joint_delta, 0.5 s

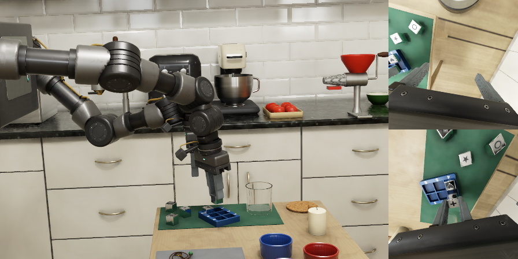R joints 87 -3 -124 43 -57 19 115, 674 -87 65, 10 6 -99, -49 87 0, 24. L joints 41 -13 -11 70 -5 -113 21, 619 84 96, 0 0 -100, 0 100 0, 110. Torso joints 785. Camera 598 -1442 496, 2 98 -18, 100 -2 -4

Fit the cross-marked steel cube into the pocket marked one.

R489495495484506502495476 L500500500500500500500500
